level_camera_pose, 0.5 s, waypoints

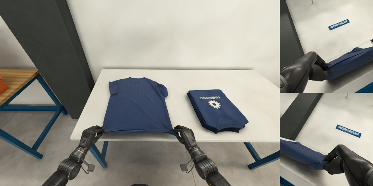R 203 627 344, -37 59 72, -6 -79 61, 0, tips 16 39 125, 21 50 126, 5 48 125, -12 47 122, -28 49 109. L -224 628 343, 37 59 72, -5 79 -61, 0, tips 15 -38 125, 20 -51 126, 4 -48 125, -13 -47 121, -28 -48 110. Base. Head 0 43. Camera 686, 0 68 73, 100 0 0
R551657336463559572494421561000t500500500i500500500m500500500r500500500l500500500 L444657336537559572495579439000t500500500i500500500m500500500r500500500l500500500 B500500500 E500500

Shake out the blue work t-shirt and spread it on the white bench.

R551658335463559572494422562000t503532485i498481491m500493496r500501500 L444658335537559572494579439000t503467484i499520491m501508495l500499500 B501500500
